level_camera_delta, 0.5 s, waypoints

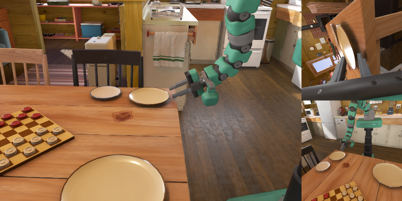R 101 427 945, -91 41 -4, 41 91 1, 28. Camera 459, 0 45 90, 100 -1 0

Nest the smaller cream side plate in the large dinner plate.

R474504499500500500500
